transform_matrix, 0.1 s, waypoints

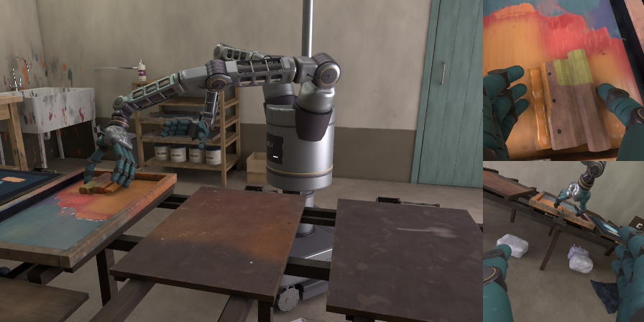R 477 -451 75, 74 67 -7, 64 -66 39, 202, tips 0 -119 232, 37 116 235, 0 116 235, -37 116 235. L 987 -37 41, 42 47 -78, 63 -77 -12, 140, tips 0 83 232, 37 -86 234, 0 -86 234, -37 -88 235. Camera 1210 1551 548, -46 -84 -28, -87 49 -1
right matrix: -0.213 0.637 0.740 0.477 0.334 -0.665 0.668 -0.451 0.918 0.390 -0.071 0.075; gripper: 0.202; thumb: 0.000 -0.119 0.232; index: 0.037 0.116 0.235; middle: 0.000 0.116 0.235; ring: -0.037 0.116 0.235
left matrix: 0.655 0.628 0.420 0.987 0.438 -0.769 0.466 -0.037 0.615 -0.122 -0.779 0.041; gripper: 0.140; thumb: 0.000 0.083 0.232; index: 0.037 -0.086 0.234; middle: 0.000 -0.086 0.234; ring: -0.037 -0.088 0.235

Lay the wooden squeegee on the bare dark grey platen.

right matrix: -0.215 0.637 0.740 0.477 0.335 -0.664 0.669 -0.451 0.918 0.391 -0.071 0.075
left matrix: 0.655 0.626 0.423 0.987 0.433 -0.770 0.468 -0.037 0.619 -0.123 -0.775 0.041; gripper: 0.121; thumb: 0.000 0.080 0.232; index: 0.037 -0.068 0.234; middle: 0.000 -0.068 0.234; ring: -0.037 -0.072 0.235
